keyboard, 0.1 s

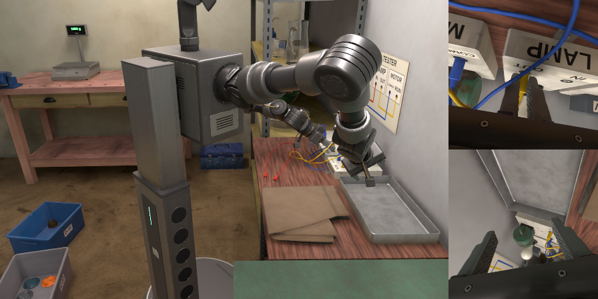R 440 516 950, 49 67 56, -82 57 4, 77. L 443 613 1342, 78 63 -1, 2 0 100, 11. Base. Camera 672, -1 41 91, 100 3 0

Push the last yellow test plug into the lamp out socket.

L> x11
